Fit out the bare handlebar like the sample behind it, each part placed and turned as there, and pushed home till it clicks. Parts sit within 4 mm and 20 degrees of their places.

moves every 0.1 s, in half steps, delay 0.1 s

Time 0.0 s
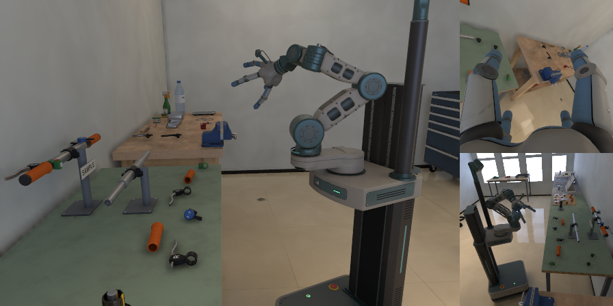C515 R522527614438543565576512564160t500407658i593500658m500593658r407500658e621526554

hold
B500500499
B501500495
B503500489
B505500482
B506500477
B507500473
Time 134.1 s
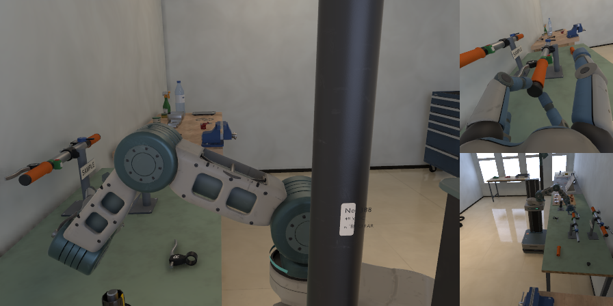C515 R414595463475516595554584500024t500476657i598500656m500519656r403500656e468539381

R500500506502500500500
R501502510506502502500
R501502514508502502500
R501502512506502502500
hold
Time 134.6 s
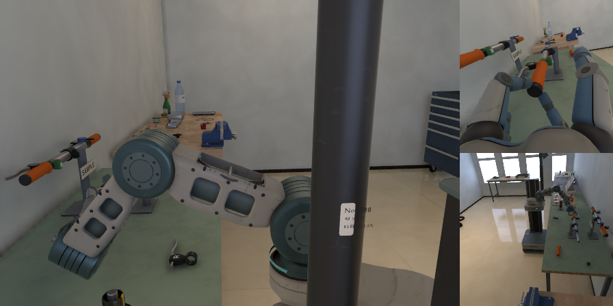C515 R414595465476512596554584503024t500476657i598500656m500519656r403500656e467542382

R502498504502500500500t500519491i499500500m500472483
Rt500523488m500467478
Rt500527485m500462472r499500500
Rt500522488m500468478
Rt500508497m500488494r501500500
Rt500499500m500501500r501500500
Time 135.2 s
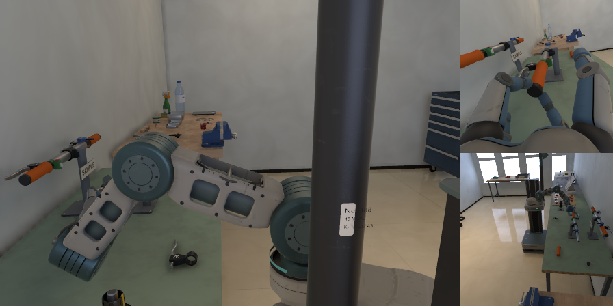C515 R414595466476511596554584504023t500477656i597500656m500519656r402500656e466543382

Rt500496500m500503500
Rt500496500m500503500
hold
R500500496t500500501i504500498m500503500r496500498
R499500478i515500492m500504500r486500492
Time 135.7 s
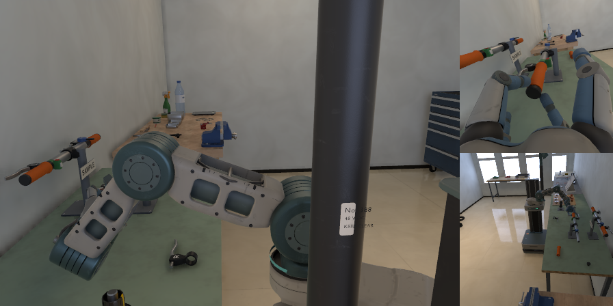C515 R415595466476511596554584504032t500472657i597500656m500523656r403500656e466543383

R496496464t500500501i517500491m500504501r485500492
R486482467t500499500i519500487m500503501r485500491
R479472479i514500490m500502501r487500491
R480474497i510500492r488500491
R485480511r491500493
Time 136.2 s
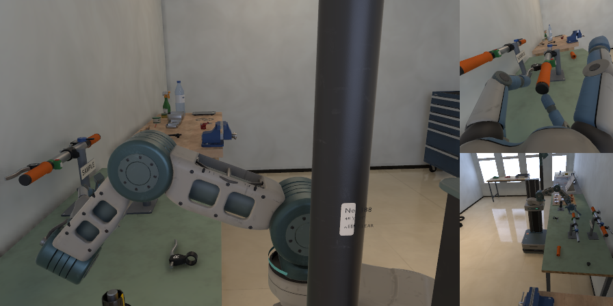C515 R411591460476511596554584504036t500472658i620500642m500527657r383500644e466542378

R491490526m500501500
R498496534i501500499
R500498544
R503500554m500504503r499500499
R504498550m500506504
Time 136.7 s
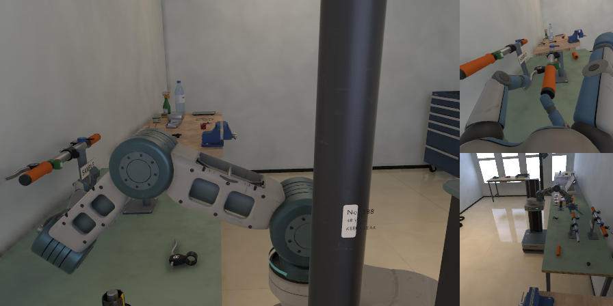C515 R409590462476512596554584503033t500472657i624500639m500524653r377500639e466541380

R504498546m500507506
R505498526m500508507
R508500504m500509508
R514508493504500502500m500510508
R522520491m500511506
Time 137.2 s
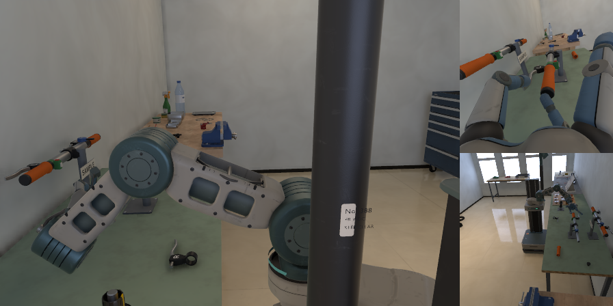C515 R409590462476512596554584503033t500472657i624500639m500523656r376500638e466541380

R520528499m500512505
R515530511m500510503
R507518520m500500498
R503506524m500495497
R499500518m500494497
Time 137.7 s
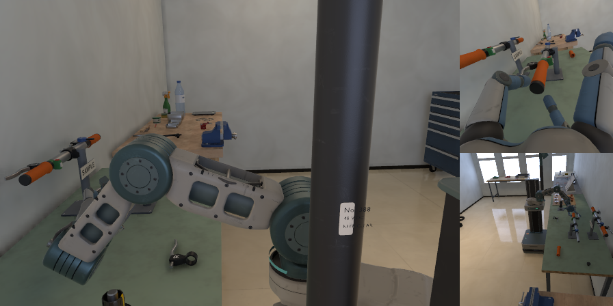C515 R413595464477511597554584503042t500472657i624500639m500533660r376500638e466544381

Rm500496498
hold
R502500500m500499499
R504500502
hold
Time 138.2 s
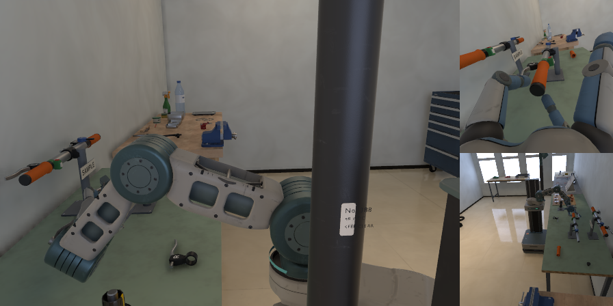C515 R413595465476511596554584504037t500472657i624500639m500528658r376500638e466544382

R502498502t500505500m500495500
hold
R502500502t500505500m500495500
Rt500505500m500495500
Rt500501500m500495500
Rt500503499m500497499
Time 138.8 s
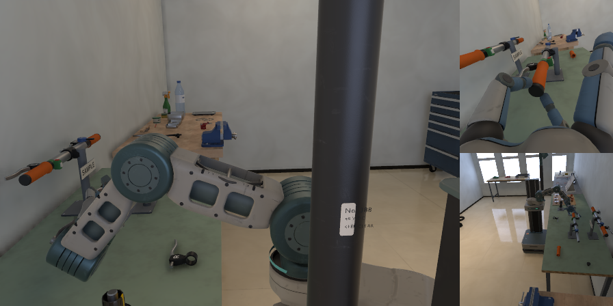C515 R413595465476511596554584504027t500477658i624500639m500523658r376500638e466544382

R500500502t500506497i498500501m500492496r502500502
Rt500509496i494500505m500488494r506500505
Ri493500506m500488494r507500506
Ri493500505r507500506
Ri493500505r507500505
Ri493500505r507500505
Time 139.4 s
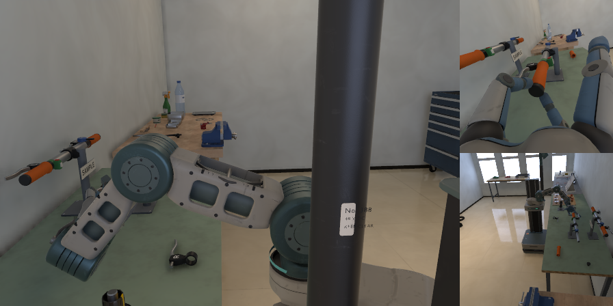C515 R413595466476511596554584504025t500477657i617500644m500522657r383500644e466544382

Ri493500505r507500505
R502500498i493500505r507500505
R500500494i493500504r507500505
R500500492i493500504r504500503
Rt500508496i493500504r501500500
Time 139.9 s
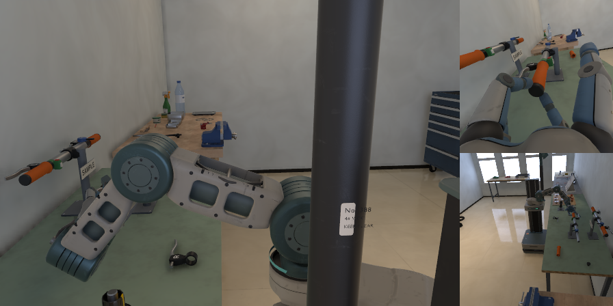C515 R413595465476511597554584504025t500477657i607500651m500522657r393500652e466544382

Ri493500503r497500498
R500500492
hold
hold
R500500498t500504498m500494497
R500500502t500501500i501500500m500501500r501500500
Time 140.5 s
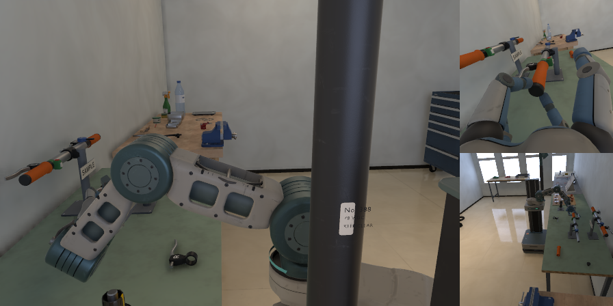C515 R413595465477511597554584503026t500477657i597500655m500522657r392500651e466544382

Rt500498500m500502500
Rt500496500m500504500
Rt500493500i507500496m500507500r496500497
R502500502i515500491r491500494
Rt500497500i518500489r488500492
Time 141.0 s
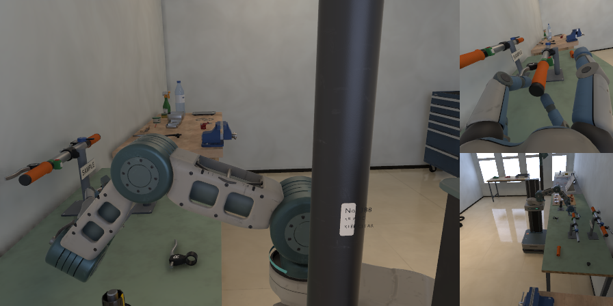C515 R413595465476511596554584504035t500473657i600500655m500526657r392500650e466544382

Ri516500489r488500491
R501498488t500492500i512500491m500509500r492500493
R502498464i508500494r495500495
R507498448494500502500t500493500r497500497
R517498447484502503500i502500498
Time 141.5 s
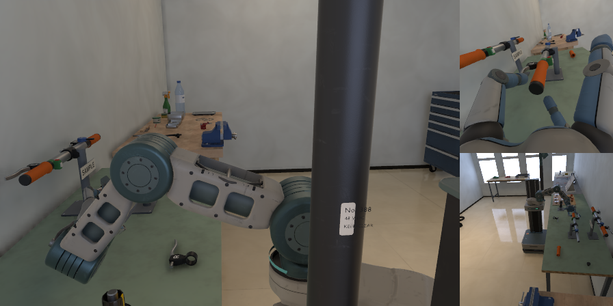C515 R414595463476511596554584503053t500464658i622500640m500536658r378500640e466543380

R534500456470504506500
R548502466460506508500
R555504477454508508500
R555506485452508508500
R554506489452510506500
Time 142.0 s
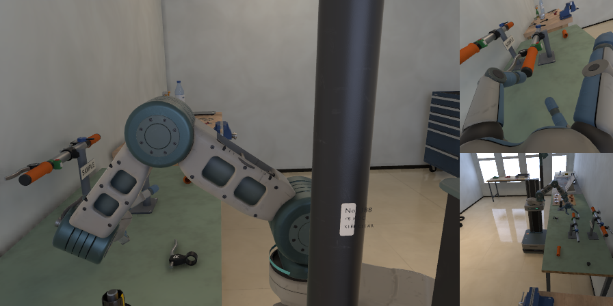C515 R423596451478535591548585479059t500461658i624500638m500539658r376500638e476525376

R550506489452512506500
R546506492452512504500
R546508496452514504500
R546508498452516504500
R546508496454516502500
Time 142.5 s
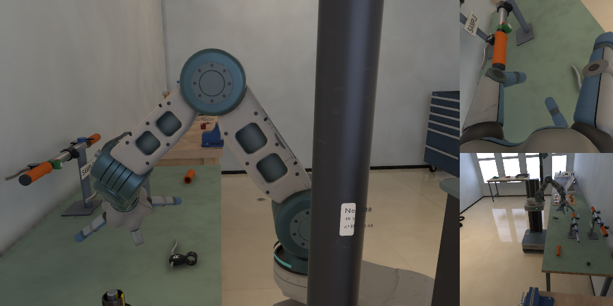C515 R436599448483568571539571441059t500461658i624500638m500539658r376500638e496510385

R546508498454516500500
R546510500454518500500
R546512500454520498500
R548516500454520496500
R548516502456520496500
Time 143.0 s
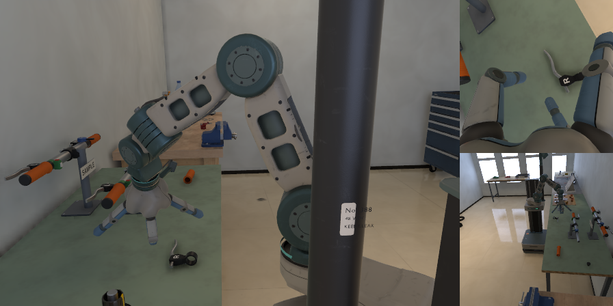C515 R449603445491591540526541412059t500461658i624500638m500539658r376500638e509505395

R548518502458518496500
R544522502464516494500
R536524502470514494500
R528526503476512495500
R522526501480510497500
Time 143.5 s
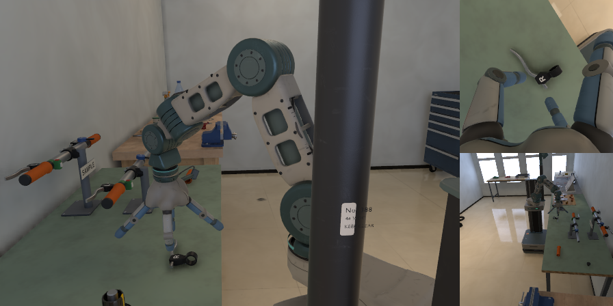C515 R460608444499600508512508401059t500461658i624500638m500539658r376500638e513506406

R514518501486508497500
R506508502
R500502500
hold
hold
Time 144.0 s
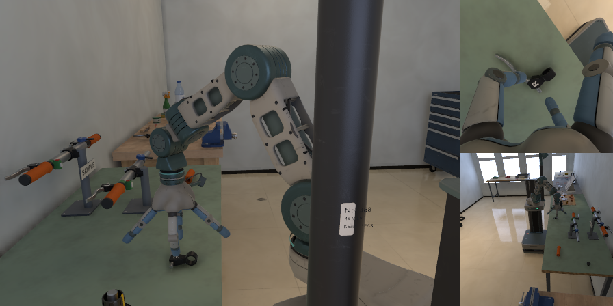C515 R464612444501600497506497400059t500461658i624500638m500539658r376500638e513508410

R498516500t500505500m500495500
R498530498
R498534500t500505500m500495500
R500530500t500505500m500495500
R502528498t500505500m500495500
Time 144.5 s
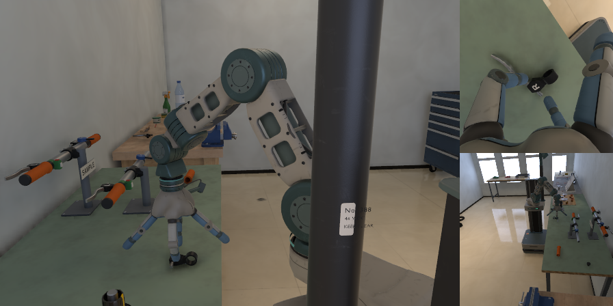C515 R463617444501600497506497400050t500466658i624500638m500535658r376500638e510510412

R500526498t500505500m500495500
R500516500t500505500m500495500
Rt500505500m500495500
R502500500t500505500m500495500
Rt500505500m500495500
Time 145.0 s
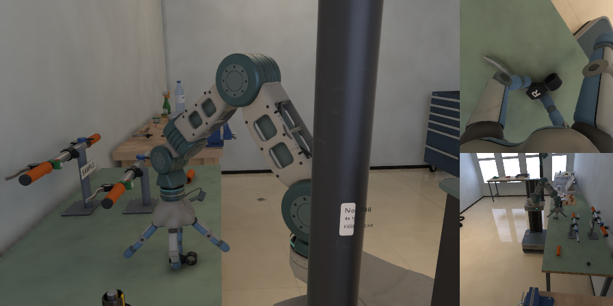C515 R463623444501600497506497400035t500474658i624500638m500527658r376500638e508512413

Rt500505500m500495500
Rt500501499m500498499
Rt500516491i498500501m500475486r502500501
Rt500530480i495500504m500455466r504500504
Rt500539470i493500506m500446448r507500506
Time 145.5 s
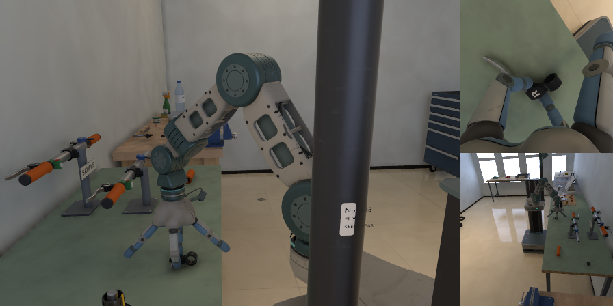C515 R463623444501600497506497400026t500478657i623500639m500523657r377500639e508512413

Rt500537472i493500505m500447449r507500505
R500496500t500536473i493500505r507500505
R498480500500500502500t500535474i493500505r507500505
R498462500502500504500i493500505r507500505
R494450496506500510500i493500505m500447448r507500505
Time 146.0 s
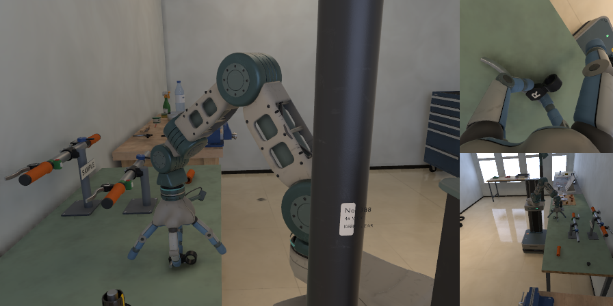C515 R463621444500600497506497400023t500480655i613500646m500523657r386500646e509511413

R486446493511500517500i493500504r507500505
R475446489515498525500i493500504r507500504
R469446486520498531500i492500504
R463448482520498533500i493500504e546474450
R459448480518498533500r504500502
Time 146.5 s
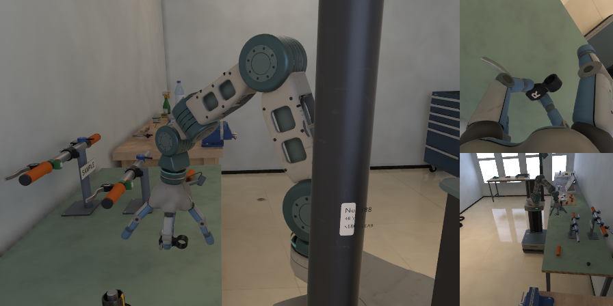C515 R458607442482598509506510401023t500480655i603500653m500523657r397500653e520504404

R453446478518498533500
R449442479516496535500i498500501r504500502
R439436477510494534500
R429430474501492528500
R423426474491492520500
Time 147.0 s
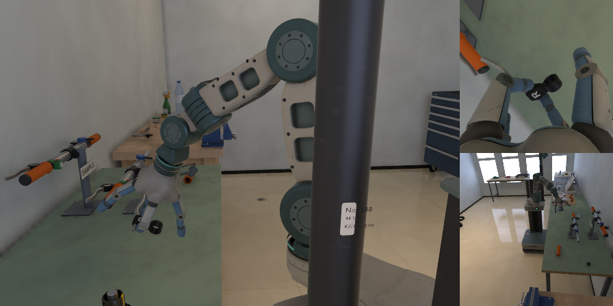C515 R443592437453586522503526404023t500480655i598500656m500523657r401500655e530500394

R422426472483490511500
R423428476476488503500
R425434478474488497500
R439446483478490495500
R457462486484492495500
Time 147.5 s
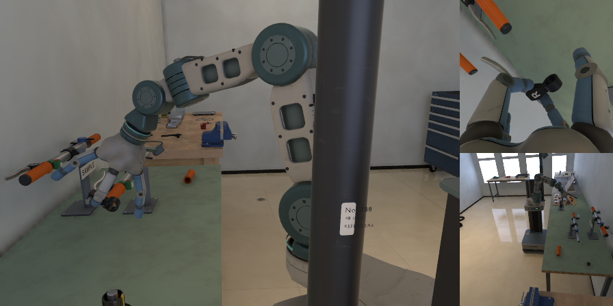C515 R422573430445583504510511401023t500480655i597500656m500523657r402500656e522502398

R480480493490496499500
Rt500535475m500446447r501500500
R500498502
hold
hold
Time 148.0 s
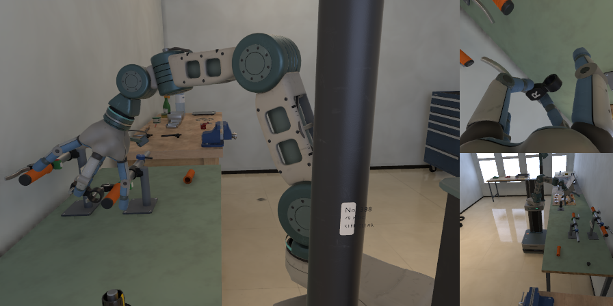C515 R417568428447584495514503401023t500480655i597500656m500523657r403500656e516504402

hold
B503500501
B508500501
R502500502 B515500500
B521500500
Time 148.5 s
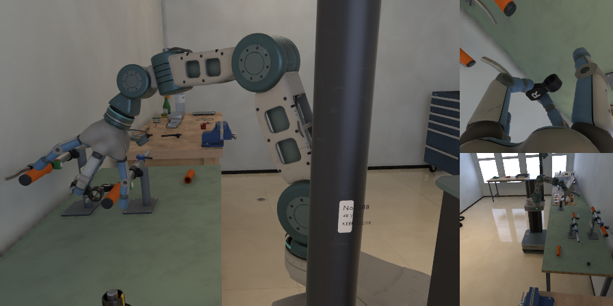C515 R416568430446584495514503401023t500480655i597500656m500523657r403500656e515504404

B527500500
R500500502 B533500500
B539500500
B544500500
B548500500
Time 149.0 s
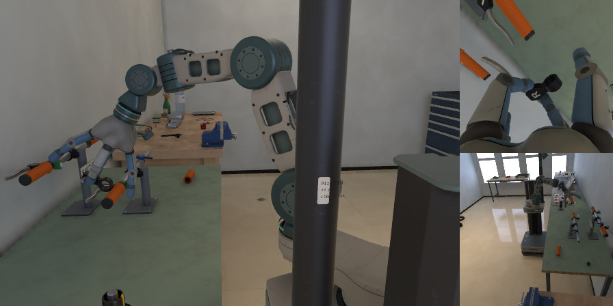C515 R416568448446584495514503401023t500480655i597500656m500523657r403500656e515504420

Rt500534476m500446446 B553500501
B557500501
B560500500
B563500500
B566500501
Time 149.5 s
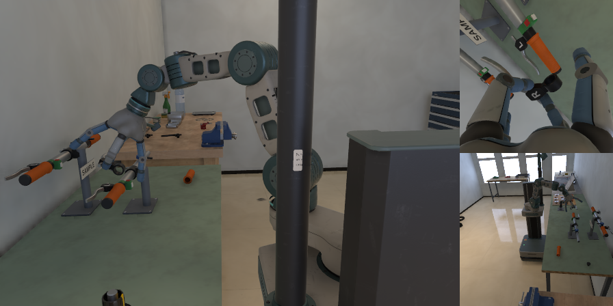C515 R414568479446584495514503401023t500480655i597500656m500522657r403500656e514504450

B568500501
B570500500
B571500500
B571500500
B571500501
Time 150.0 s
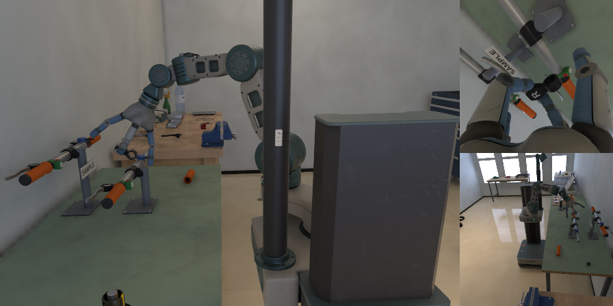C515 R412568518446584495514503401023t500480655i597500656m500522657r403500656e512504489

B570500501
B569500501
B567500500
Rm500446445 B565500500
B563500500
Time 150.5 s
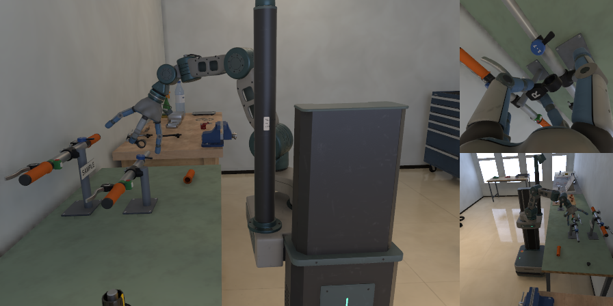C515 R411568556446584495514503401023t500480655i597500656m500522657r403500656e510504528

B559500501
B555500501
B551500500
B547500500
B542500500
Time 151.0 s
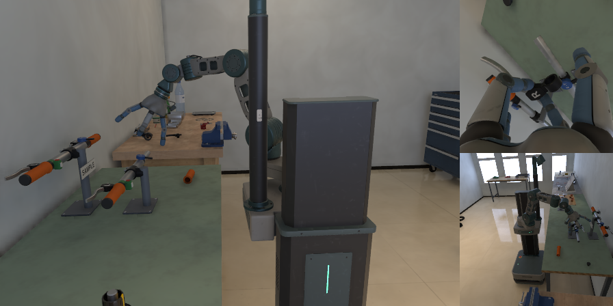C515 R409568588446584495514503401023t500480655i597500656m500522657r403500656e508504560

B536500500
B530500500
B525500500
B519500500
B513500500
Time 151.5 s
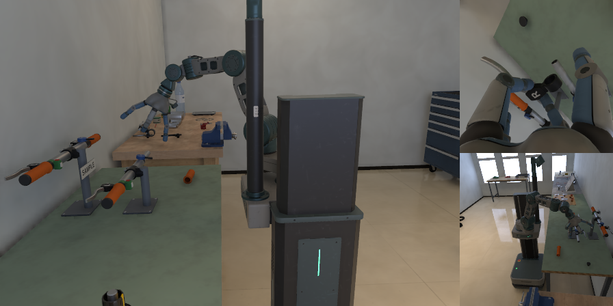C515 R408568605446584495514503401023t500480655i597500656m500522657r403500656e507504579

B507500500
hold
Rt500534477m500446444
hold
hold
